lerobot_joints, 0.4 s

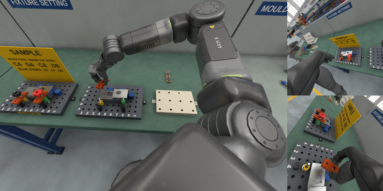R joints 107 45 -114 107 71 -46 47, 509 -141 126, 0 0 -100, 90 44 0, 23, tips 16 25 124, 23 63 126, 6 63 125, -10 42 56, -22 42 51. L joints 120 41 -72 103 87 -104 60, 429 165 430, 0 0 -100, -100 0 0, 96, tips 15 12 123, 21 -106 124, 4 -106 125, -13 -107 122, -28 -104 102. Torso joints 336. Base. Head -38 51. Camera 59 -47 541, 48 -39 -79, -62 -79 1
{"right_j1.pos": 107.3, "right_j2.pos": 44.7, "right_j3.pos": -114.3, "right_j4.pos": 107.2, "right_j5.pos": 70.5, "right_j6.pos": -45.7, "right_j7.pos": 46.8, "right_grip.pos": 23, "right_thumb_x.pos": 15.7, "right_thumb_y.pos": 25.3, "right_thumb_z.pos": 124.4, "right_index_x.pos": 23.3, "right_index_y.pos": 63.0, "right_index_z.pos": 125.5, "right_middle_x.pos": 6.3, "right_middle_y.pos": 62.7, "right_middle_z.pos": 125.1, "right_ring_x.pos": -10.3, "right_ring_y.pos": 42.1, "right_ring_z.pos": 56.1, "right_little_x.pos": -21.9, "right_little_y.pos": 41.8, "right_little_z.pos": 51.3, "left_j1.pos": 120.5, "left_j2.pos": 41.3, "left_j3.pos": -72.1, "left_j4.pos": 102.8, "left_j5.pos": 87.4, "left_j6.pos": -104.0, "left_j7.pos": 60.3, "left_grip.pos": 100, "left_thumb_x.pos": 15.1, "left_thumb_y.pos": 12.0, "left_thumb_z.pos": 123.1, "left_index_x.pos": 21.1, "left_index_y.pos": -105.7, "left_index_z.pos": 124.2, "left_middle_x.pos": 4.0, "left_middle_y.pos": -106.2, "left_middle_z.pos": 125.3, "left_ring_x.pos": -12.5, "left_ring_y.pos": -106.9, "left_ring_z.pos": 121.5, "left_little_x.pos": -28.1, "left_little_y.pos": -104.4, "left_little_z.pos": 102.2, "t1.pos": 336.4, "forward.pos": 0.0, "left.pos": 0.0, "turn_left.pos": 0.0, "pan.pos": -38.2, "tilt.pos": 51.2}

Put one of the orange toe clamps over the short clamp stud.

{"right_j1.pos": 106.8, "right_j2.pos": 42.8, "right_j3.pos": -114.2, "right_j4.pos": 111.8, "right_j5.pos": 76.4, "right_j6.pos": -40.1, "right_j7.pos": 32.5, "right_grip.pos": 8, "right_thumb_x.pos": 17.5, "right_thumb_y.pos": 48.2, "right_thumb_z.pos": 117.7, "right_index_x.pos": 22.4, "right_index_y.pos": 53.0, "right_index_z.pos": 122.5, "right_middle_x.pos": 5.8, "right_middle_y.pos": 52.1, "right_middle_z.pos": 120.9, "right_ring_x.pos": -10.5, "right_ring_y.pos": 42.3, "right_ring_z.pos": 55.8, "right_little_x.pos": -21.5, "right_little_y.pos": 41.7, "right_little_z.pos": 51.3, "left_j1.pos": 120.0, "left_j2.pos": 41.6, "left_j3.pos": -72.3, "left_j4.pos": 103.4, "left_j5.pos": 87.2, "left_j6.pos": -103.6, "left_j7.pos": 60.6, "left_grip.pos": 100, "left_thumb_x.pos": 15.1, "left_thumb_y.pos": 12.0, "left_thumb_z.pos": 123.1, "left_index_x.pos": 21.1, "left_index_y.pos": -105.7, "left_index_z.pos": 124.2, "left_middle_x.pos": 4.0, "left_middle_y.pos": -106.2, "left_middle_z.pos": 125.3, "left_ring_x.pos": -12.5, "left_ring_y.pos": -106.9, "left_ring_z.pos": 121.5, "left_little_x.pos": -28.1, "left_little_y.pos": -104.4, "left_little_z.pos": 102.2, "t1.pos": 340.1, "forward.pos": 0.1, "left.pos": 0.0, "turn_left.pos": 0.0, "pan.pos": -38.2, "tilt.pos": 51.2}
